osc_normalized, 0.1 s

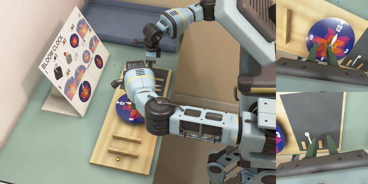R 483 -292 886, 0 0 -100, 15 -99 0, 29. L 501 -30 901, 0 0 -100, 13 -99 0, 26. Base. Camera 301 901 2031, 13 -66 -74, -97 -23 3

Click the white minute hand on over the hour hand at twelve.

[0.000, 0.000, 0.000, 0.000, 0.000, 0.000, 0.48, 0.006, 0.153, -0.016, -0.001, -0.002, 0.161, 0.52, 0.000, 0.000, 0.000]
